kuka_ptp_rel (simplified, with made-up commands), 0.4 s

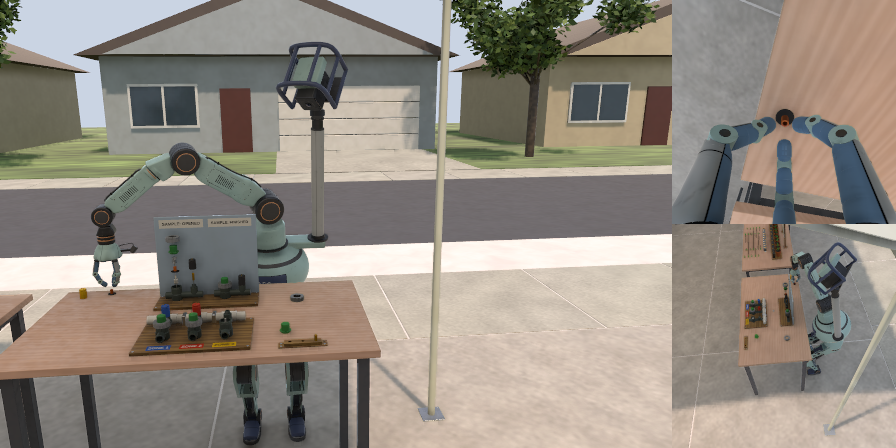R joints 73 46 80 14 51 -70, 147 -569 46, 0 0 -100, 98 -20 0, 23, tips 0 -20 147, 17 10 146, -17 10 146. Torso joints 160. Base. Camera 2027 84 685, -97 9 -23, 10 100 -1

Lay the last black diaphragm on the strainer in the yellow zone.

PTP_REL {A1 -0.19, A2 0.59, A3 -0.08, A4 0.09, A5 -0.52, A6 0.04}
GRIP(23.7)
